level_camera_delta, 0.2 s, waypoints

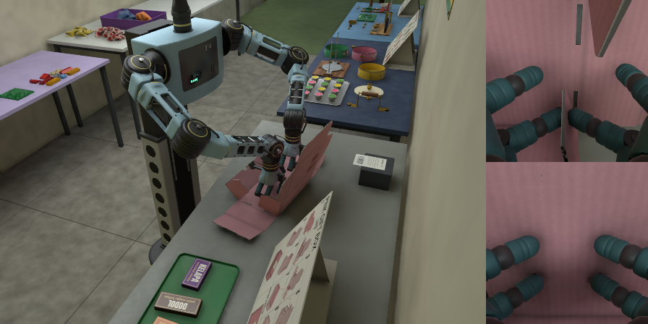R 75 921 1109, 0 100 0, 57 0 82, 39, tips 19 -27 112, 19 28 112, -19 28 112, -19 -28 112. L 163 884 1227, 1 100 0, 57 0 82, 60, tips 19 49 131, 19 -27 124, -19 -7 117, -19 7 117. Base. Camera 919, -2 57 82, 100 3 0

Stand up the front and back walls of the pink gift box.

R499509499501500498509t500493503i500507504m500505502r500497501 L491525503500500501499i500501499m500507496r500493497 B500500500
